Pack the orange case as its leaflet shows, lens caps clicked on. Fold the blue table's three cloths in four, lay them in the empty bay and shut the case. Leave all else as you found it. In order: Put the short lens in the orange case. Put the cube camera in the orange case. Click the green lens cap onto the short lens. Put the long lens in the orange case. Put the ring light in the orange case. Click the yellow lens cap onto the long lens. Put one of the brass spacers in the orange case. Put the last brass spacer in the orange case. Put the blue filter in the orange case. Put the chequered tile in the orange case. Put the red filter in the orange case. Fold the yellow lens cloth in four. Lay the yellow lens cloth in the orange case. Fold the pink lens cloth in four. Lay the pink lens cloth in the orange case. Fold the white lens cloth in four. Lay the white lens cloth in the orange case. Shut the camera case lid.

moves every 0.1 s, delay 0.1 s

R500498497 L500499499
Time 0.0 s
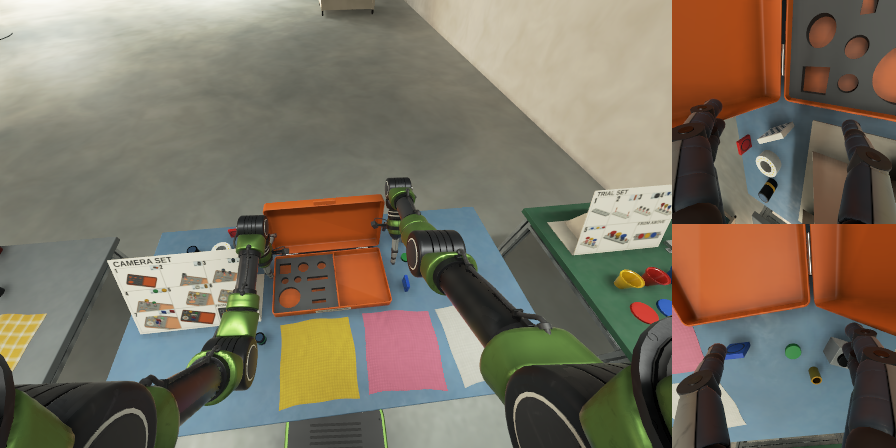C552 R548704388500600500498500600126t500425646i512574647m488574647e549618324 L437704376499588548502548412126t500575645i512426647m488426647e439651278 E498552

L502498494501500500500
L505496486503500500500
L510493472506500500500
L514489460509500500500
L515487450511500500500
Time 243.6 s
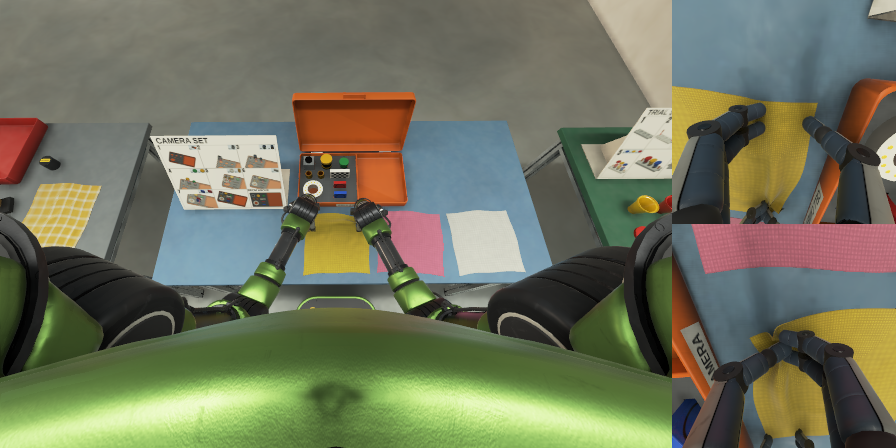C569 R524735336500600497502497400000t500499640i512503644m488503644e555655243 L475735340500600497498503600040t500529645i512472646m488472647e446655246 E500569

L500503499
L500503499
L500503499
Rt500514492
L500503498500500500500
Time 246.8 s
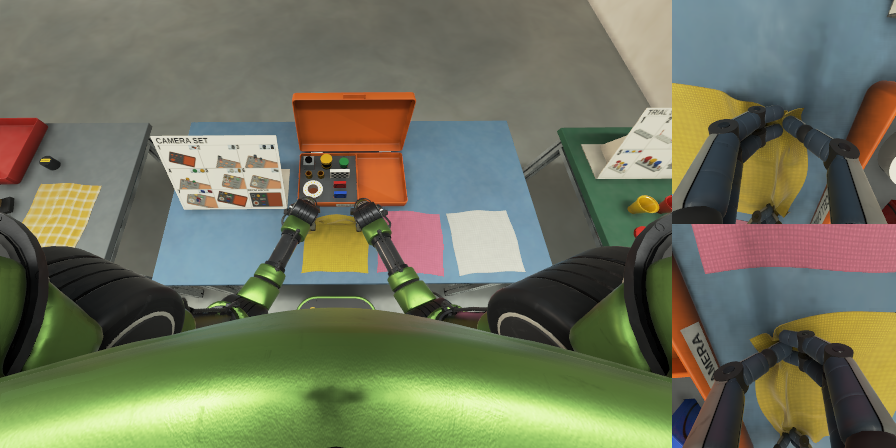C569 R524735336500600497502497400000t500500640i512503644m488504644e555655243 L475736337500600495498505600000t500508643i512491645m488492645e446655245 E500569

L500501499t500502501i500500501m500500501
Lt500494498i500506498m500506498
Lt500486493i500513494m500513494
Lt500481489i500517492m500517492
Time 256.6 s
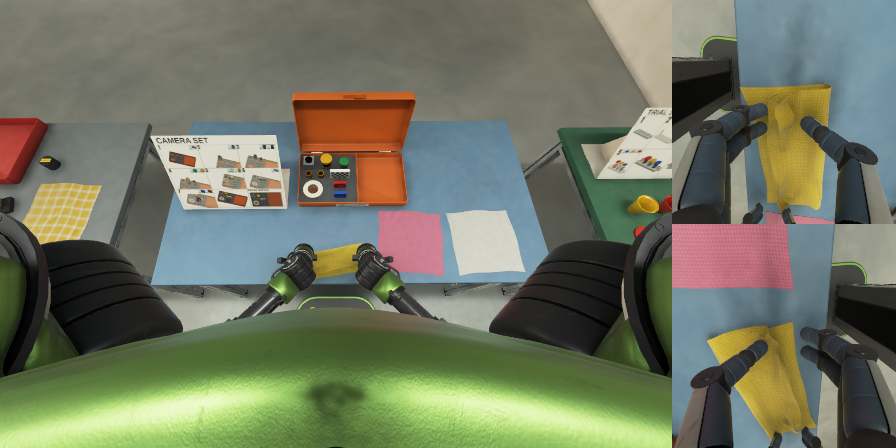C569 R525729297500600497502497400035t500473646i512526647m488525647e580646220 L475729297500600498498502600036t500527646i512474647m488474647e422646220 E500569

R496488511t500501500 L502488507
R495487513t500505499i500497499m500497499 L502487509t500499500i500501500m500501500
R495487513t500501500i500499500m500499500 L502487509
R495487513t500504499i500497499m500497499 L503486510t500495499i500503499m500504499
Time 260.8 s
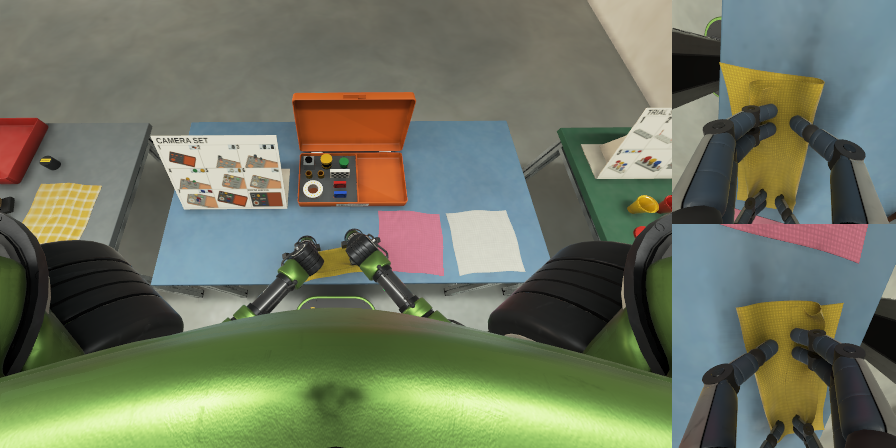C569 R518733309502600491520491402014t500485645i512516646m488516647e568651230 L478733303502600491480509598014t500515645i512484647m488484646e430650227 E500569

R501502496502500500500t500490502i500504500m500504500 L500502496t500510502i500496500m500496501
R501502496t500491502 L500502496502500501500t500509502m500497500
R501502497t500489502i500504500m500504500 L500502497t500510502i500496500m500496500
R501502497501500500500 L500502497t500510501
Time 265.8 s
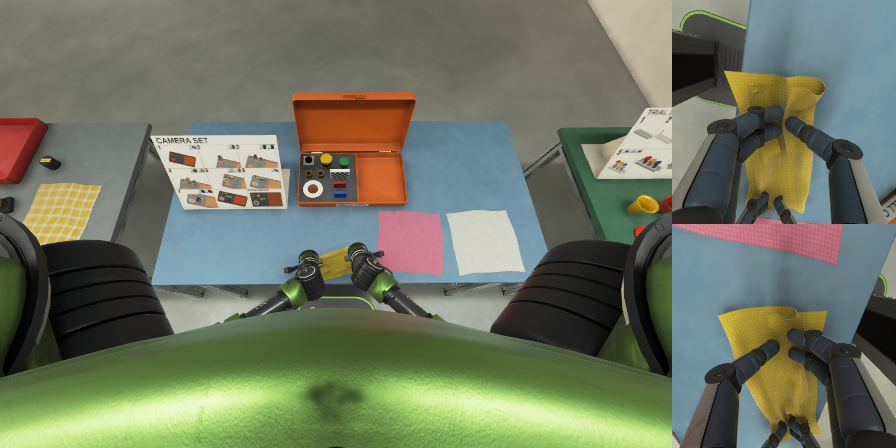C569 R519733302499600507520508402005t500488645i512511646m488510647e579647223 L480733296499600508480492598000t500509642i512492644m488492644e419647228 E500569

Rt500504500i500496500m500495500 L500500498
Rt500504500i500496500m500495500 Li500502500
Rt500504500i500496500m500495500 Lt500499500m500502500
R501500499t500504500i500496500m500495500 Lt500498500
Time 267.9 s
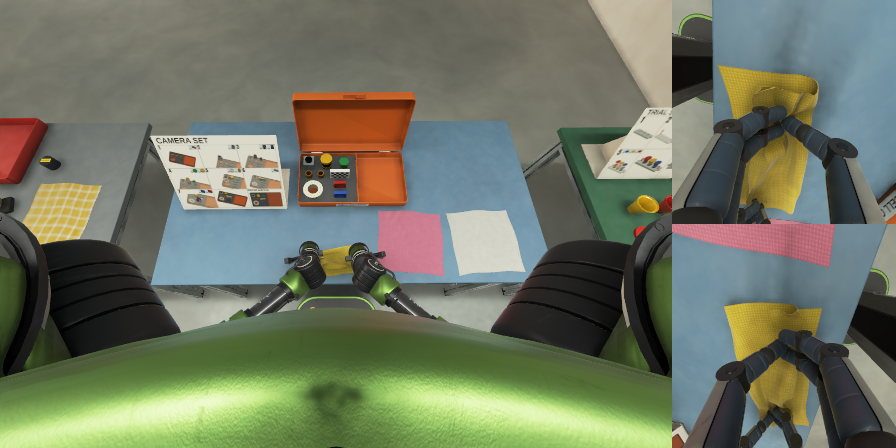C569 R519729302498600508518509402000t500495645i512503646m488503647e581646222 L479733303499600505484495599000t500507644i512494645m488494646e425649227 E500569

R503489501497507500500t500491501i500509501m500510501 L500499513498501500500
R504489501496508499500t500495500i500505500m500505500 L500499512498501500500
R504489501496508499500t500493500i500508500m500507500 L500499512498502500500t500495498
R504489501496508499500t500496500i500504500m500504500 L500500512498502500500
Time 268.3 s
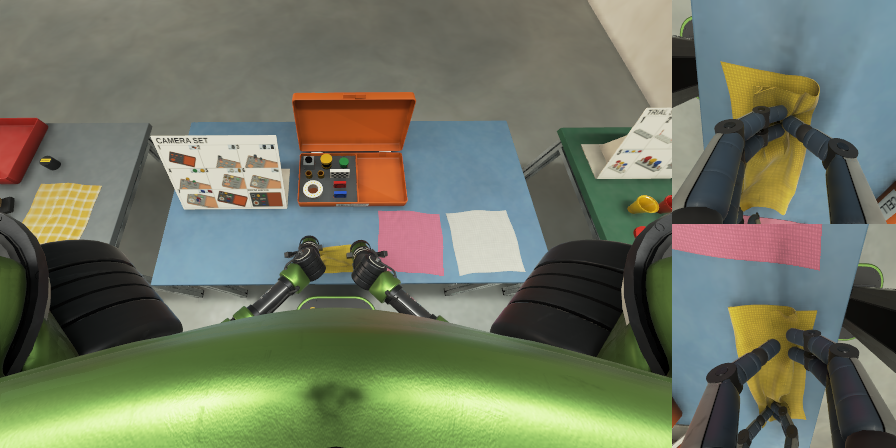C569 R521726302499600505510505401009t500486645i512512646m488512646e580647222 L479733308500600502485498599000t500507644i512495645m488494645e429650228 E500569

R504490501496508500500t500494500i500506500m500506500 L499500512498502500500
R503489501497508500500i500505500m500505500 L499500513498502500500
R503489501497508500500t500495500i500506500m500506500 L500499513498502500500
R504490501497508499500t500496500i500505500m500505500 L500499512498502499500
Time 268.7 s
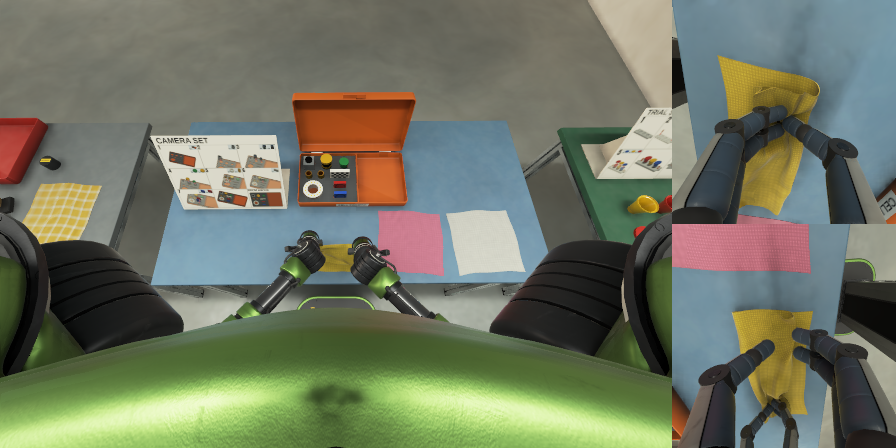C569 R522723302499600501501501400022t500480645i512519646m488519646e579647222 L479733311500600500488500599000t500507644i512495645m488494645e433651229 E500569

R503491501497506499500 L500499510
R502493501497505499500 L500499508499501500500
R501495500
R501498499499502500500
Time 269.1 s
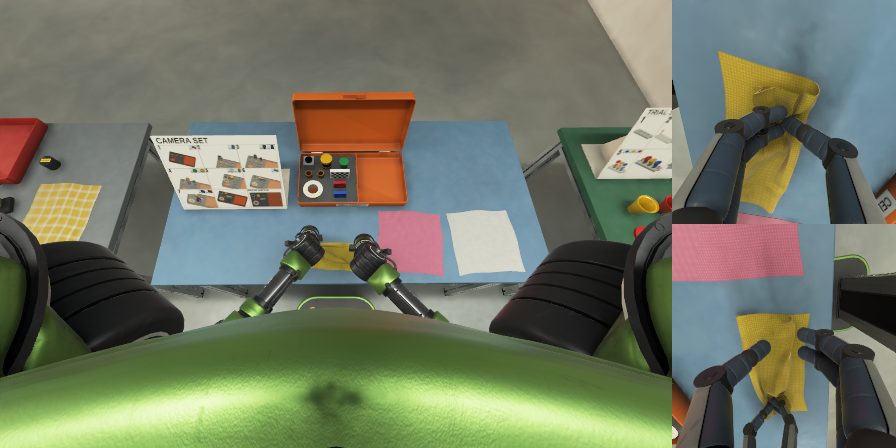C569 R523720302500600498494498400029t500476645i512523646m488523646e577647223 L479733315500600498489502599000t500507644i512495645m488494645e435651231 E500569

R500499499
hold
hold
hold
hold
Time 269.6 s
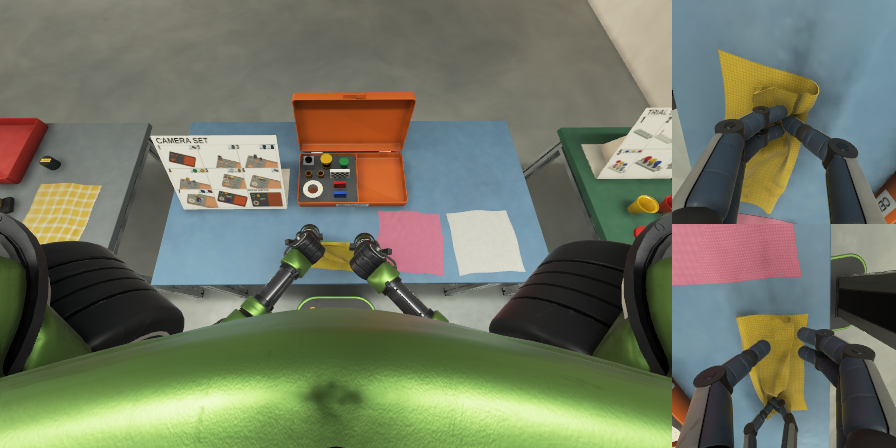C569 R523720302500600497493497400030t500476645i512523646m488523646e577647223 L479733315500600498489502599000t500507644i512495645m488494645e435651231 E500569

L500498501
L501495502500501500500
L503490505
L504487506500502499500
L505485508500502499500
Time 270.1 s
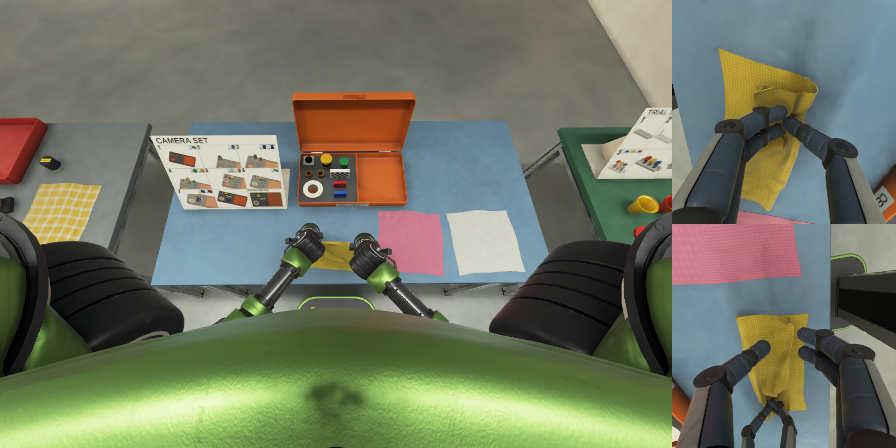C569 R523720302500600497493497400030t500476645i512523646m488523646e578647223 L480731316500600498490502599000t500507643i512495645m488494645e435651231 E500569

L505484508500503500500
L505484508500503500500
L505484509500503500500
L505485510
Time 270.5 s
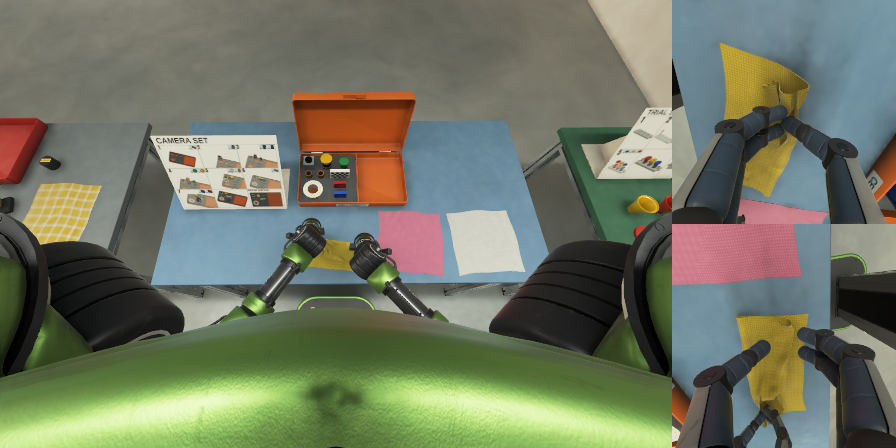C569 R523720302500600497493497400030t500476645i512523646m488523646e577647223 L482726319500600498493502600000t500507643i512495645m488494645e436652232 E500569

L505486511500502500500
L505487512
L506488513500502500500
L506489514
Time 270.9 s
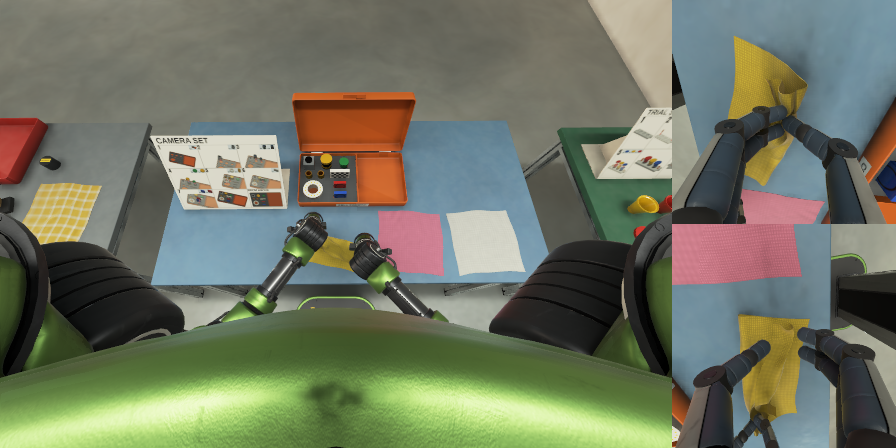C569 R523720302500600497493497400030t500476645i512523646m488523646e577647223 L483722322500600497495503600000t500507643i512495645m488494645e437652234 E500569

L506491514
L506492514
L506493515
L506493516
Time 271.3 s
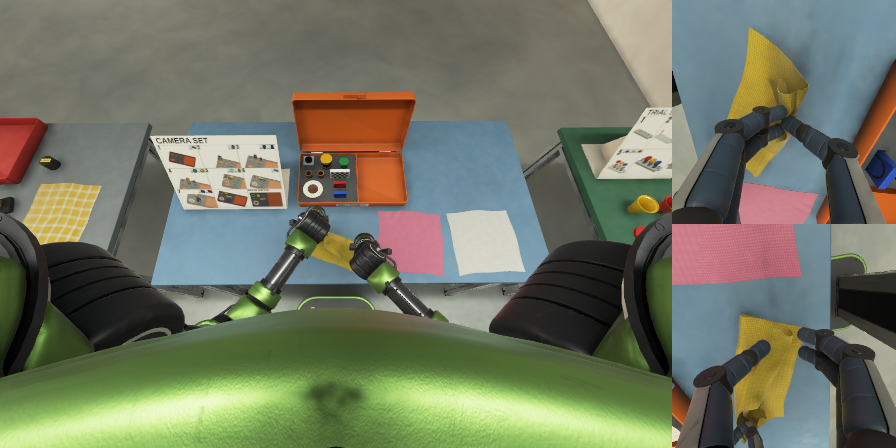C569 R523720302500600497493497400030t500476645i512523646m488523646e577647223 L485719327500600497496503600000t500507643i512495645m488494645e440653238 E500569

L506494516
L507494517
L506496516
L506497517
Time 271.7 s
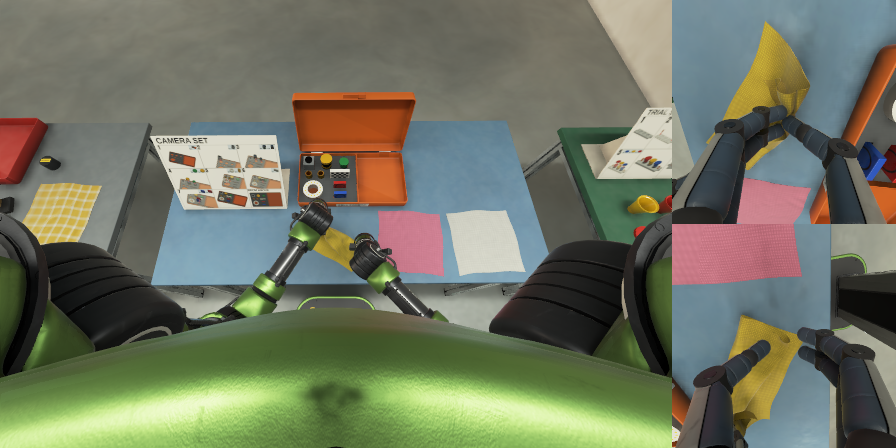C569 R523720302500600497493497400030t500476645i512523646m488523646e577647222 L487718333500600497496503600000t500507643i512495645m488494645e443653243 E500569

L506499516
L506501517
L505504516
L505507515
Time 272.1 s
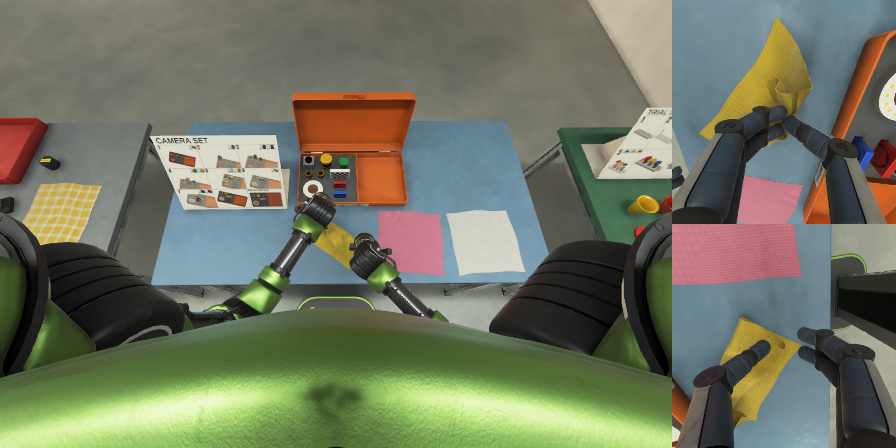C569 R522721299500600497493497400030t500476645i512523646m488523646e577649219 L488719334500600497496503600000t500507643i512495645m488494645e445655243 E500569

L504509514
L503511513
L503511512
L502510510
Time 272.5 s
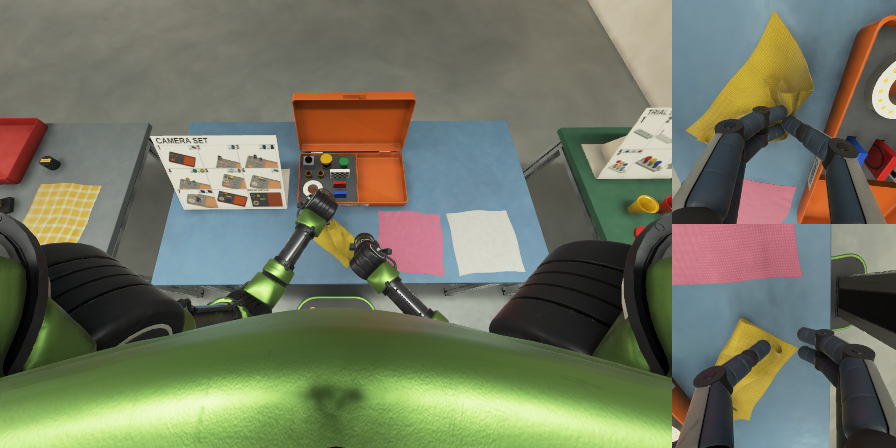C569 R522721299500600497493497400030t500476645i512523646m488523646e577649219 L489722338500600497496503600000t500507643i512495645m488494645e447654247 E500569

L502508508
hold
hold
hold
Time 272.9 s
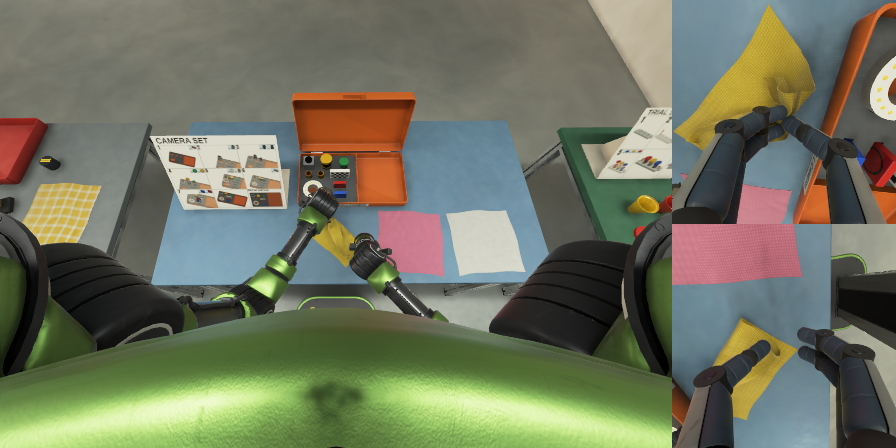C569 R522721299500600497493497400030t500476645i512523646m488523646e576649219 L490725341500600497496503600000t500507643i512495645m488494645e449654251 E500569

hold
R498501500500504500500t500499500
R495502502500508500500t500498500i500502500m500502500
R491505505501514500500
R489506507501519500500t500498500i500502500m500502500
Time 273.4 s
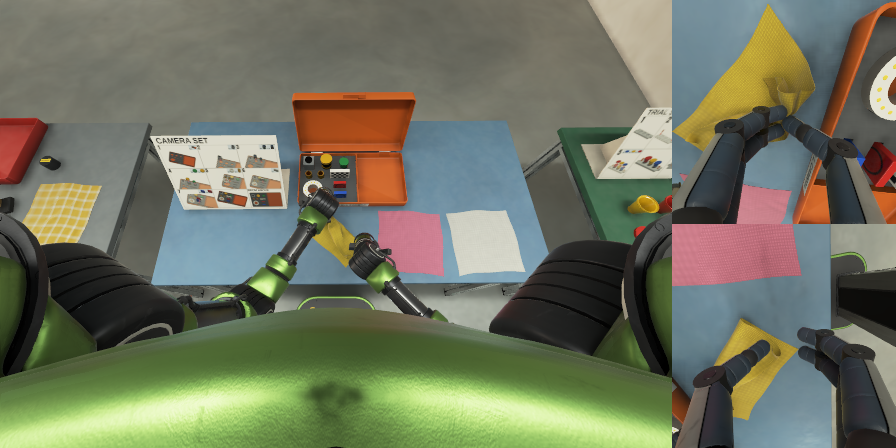C569 R521722299499600497489497401032t500475645i512524647m488524646e576650221 L490725341500600497496503600000t500507643i512495645m488494645e449654251 E500569

R487507508501523500500
R486508508500524500500t500498500i500502500m500502500
R485508508500525499500
R485508507500525499500t500498500i500502500m500502500
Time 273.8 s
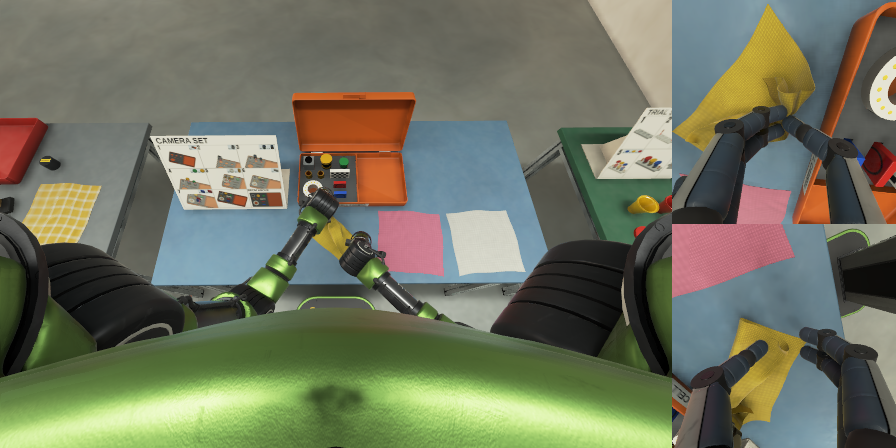C569 R518724302499600498469498405035t500473645i512525647m488525647e573651226 L490725341500600497496503600000t500507643i512495645m488494645e449654251 E500569

R485509508501525499500
R485510508501524500500
R486513508500519500500m500501500
R488515507500514500500
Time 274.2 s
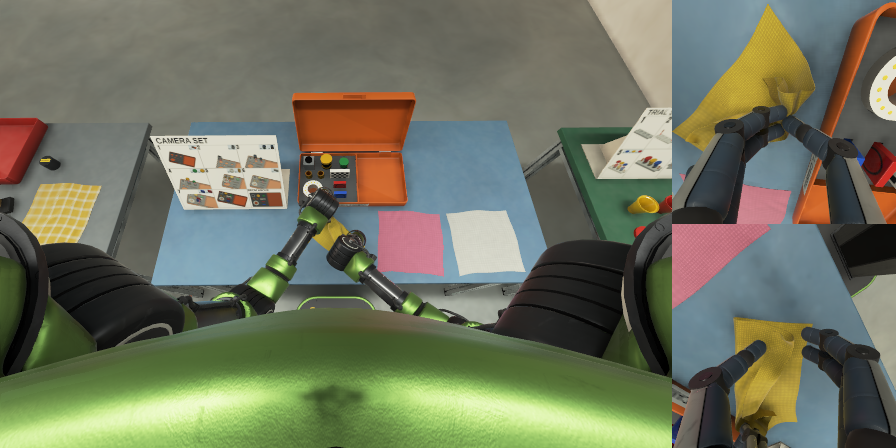C569 R513727304499600499445498417038t500472646i512527647m488527647e566653233 L490725341500600497496503600000t500507643i512495645m488494645e449654250 E500569

R490516505
R493515503
R495513502
R498510500
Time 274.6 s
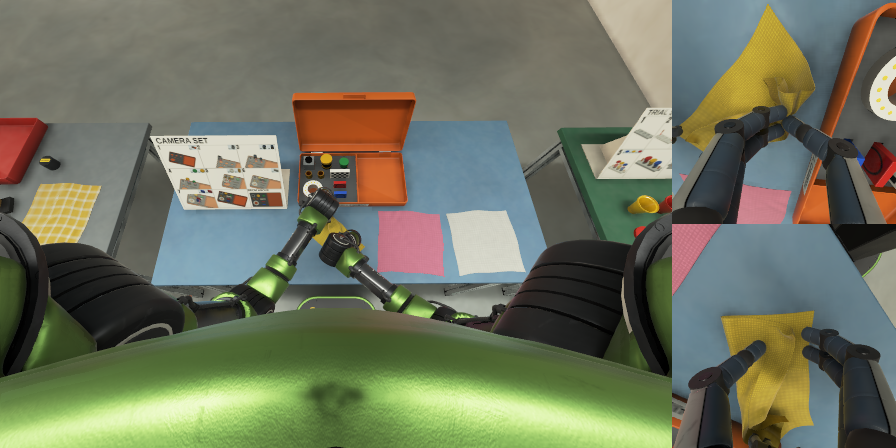C569 R510731306499600499435498424039t500471646i512527647m488528647e561654238 L490725341500600497496503600000t500507643i512495645m488494645e449654250 E500569

R499507500
R499505500
hold
hold
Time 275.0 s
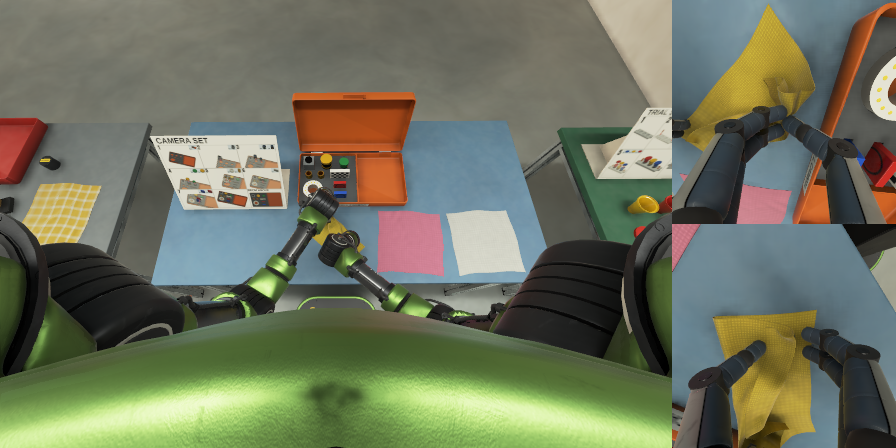C569 R509734307499600499435498424039t500471646i512527647m488528647e560654239 L490725341500600497496503600000t500507643i512495645m488494645e449654250 E500569

R500500499
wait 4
R500499498
hold
hold
hold
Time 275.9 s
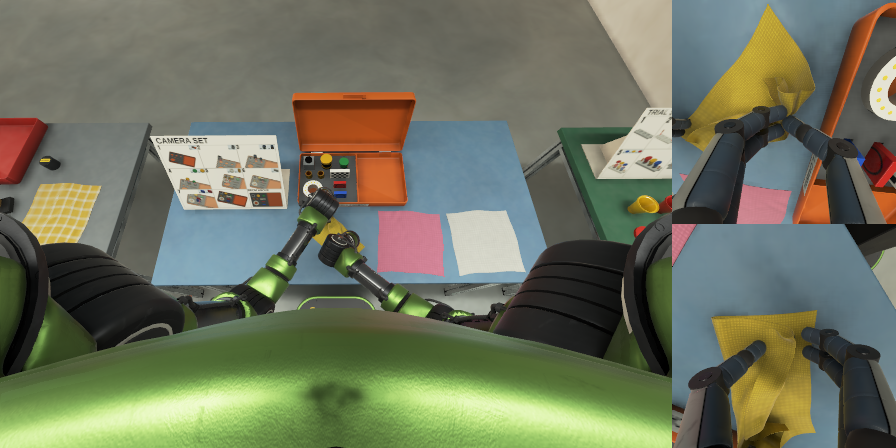C569 R509735307499600499435498424039t500471646i512527647m488528647e560654239 L490725341500600497496503600000t500507643i512495645m488494645e449654250 E500569

hold
Rt500504499i500497499m500497499
R500499499t500503500i500497500m500497500
Rt500502500i500498500m500499500
R499498498t500505499i500496500m500496500
Rt500501500i500499500m500499500
Rt500503499i500497499m500497499
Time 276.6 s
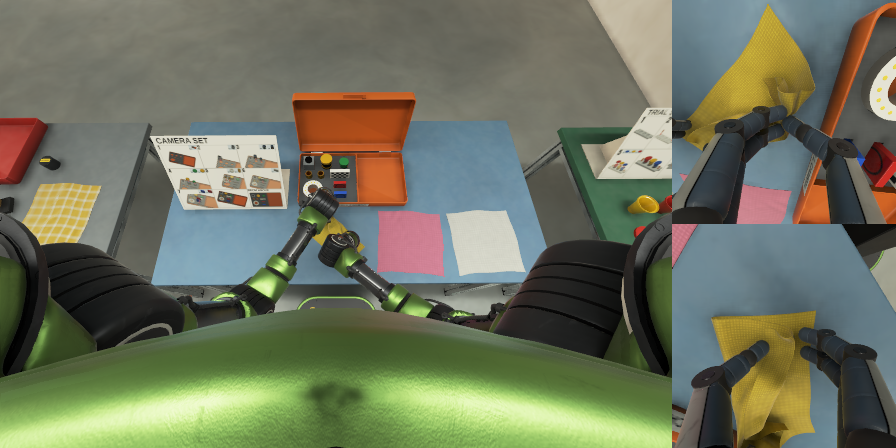C569 R509734306499600499435498424031t500476645i512523646m488524646e560654239 L490725341500600497496503600000t500507643i512495645m488494645e449654250 E500569

Rt500499500i500501500m500501500
Rt500502500i500498500m500498500
Rt500501501i500498501m500498501
Ri500499500m500499500
Rt500504499i500496499m500497499
Rt500501500i500499500m500499500
Rt500504499i500497500m500497500
Rt500499501i500501501m500501501
Rt500503500i500498500m500498500
Rt500506499i500495499m500496499
Rt500508497i500493498m500494498
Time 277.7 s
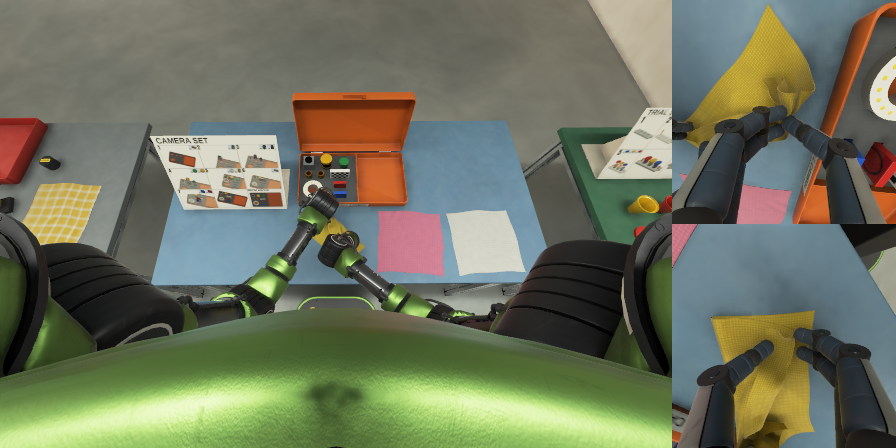C569 R509734306499600499435498424023t500480645i512520646m488520646e560654239 L490725341500600497496503600000t500507643i512495645m488494645e449654250 E500569

Rt500507497i500494498m500494498
Rt500505498i500496499m500495499
R499500498t500503500
Ri500498500
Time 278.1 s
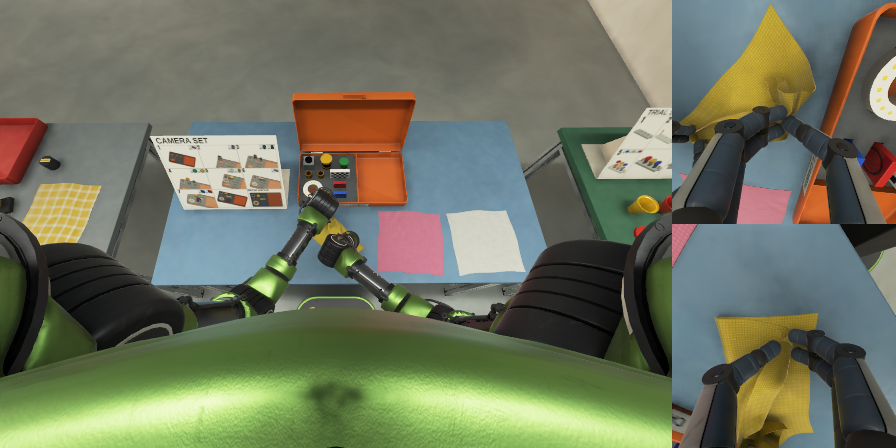C569 R509734306499600499435498424008t500489642i512513645m488514644e560654239 L490725341500600497496503600000t500507643i512495645m488494645e449654250 E500569

Rt500502500i500498500m500498500
Ri500497500m500498500
Rt500502500m500498500
R499499498t500502500i500498500m500498500
Rt500502500i500498500m500498500
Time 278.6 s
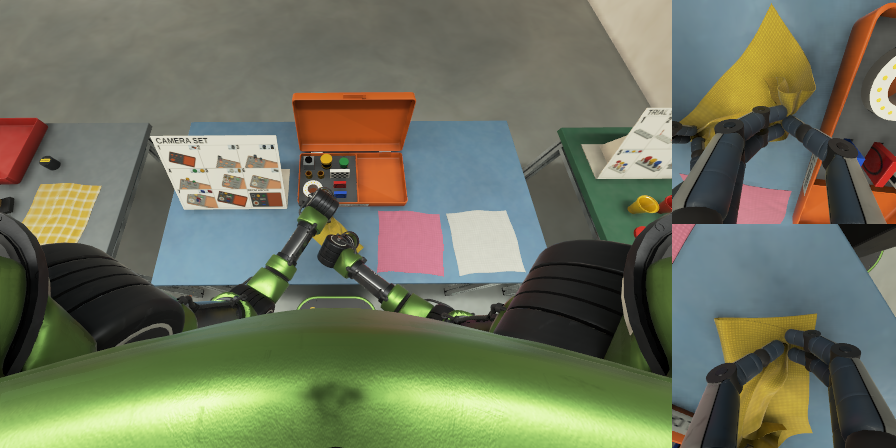C569 R509734306499600499435498424001t500492642i512509645m488511644e560654239 L490725341500600497496503600000t500507643i512495645m488494645e449654250 E500569

Rt500502500m500498500
Rt500502500i500498500m500498500
Rt500502500i500498500m500498500
Ri500498500m500498500
Rt500502500i500498500m500498500
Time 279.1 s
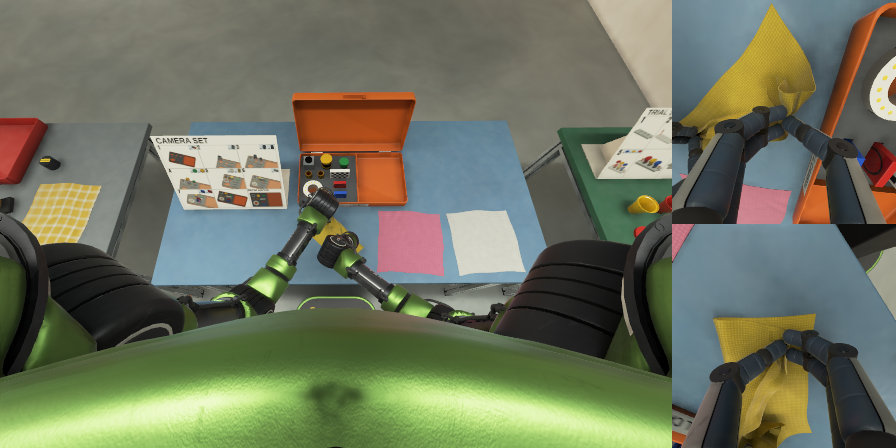C569 R508734306499600499435498424000t500494642i512507645m488508644e560654239 L490725341500600497496503600000t500507643i512495645m488494645e449654250 E500569

Ri500497499
Rt500502499m500498499
Rt500503499i500497499
hold
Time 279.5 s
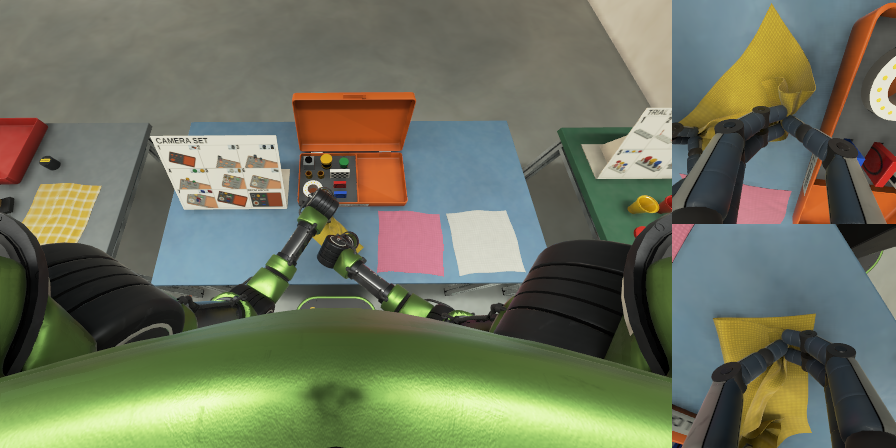C569 R508734306499600499435498424000t500496643i512506645m488506645e560654239 L490725341500600497496503600000t500507643i512495645m488494645e449654250 E500569

Rm500498500
hold
R501498500500499500500
R503496500500498500500i500497499
R505494500500496500500m500498499
R506492500500494500500
R507491501500493500500
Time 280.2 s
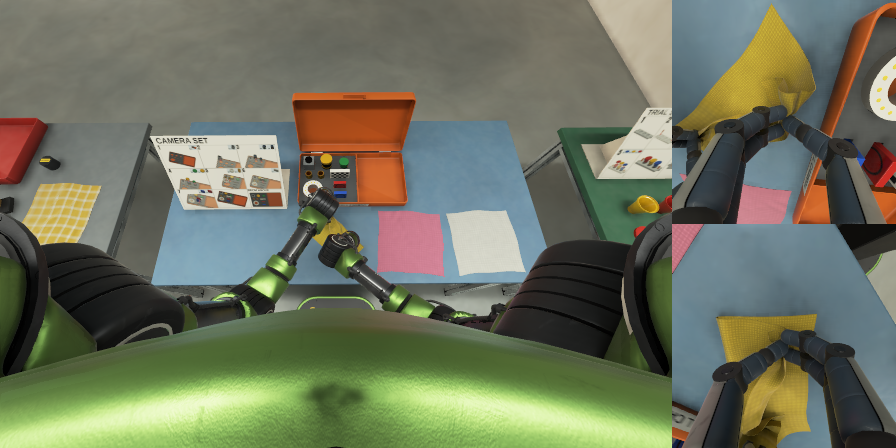C569 R509733306499600498437498422000t500496643i512505645m488506645e561654238 L490725341500600497496503600000t500507643i512495645m488494645e449654250 E500569

R507490501500492500500
R507489501500492500500
R507489501501492500500
R507489501501492500500
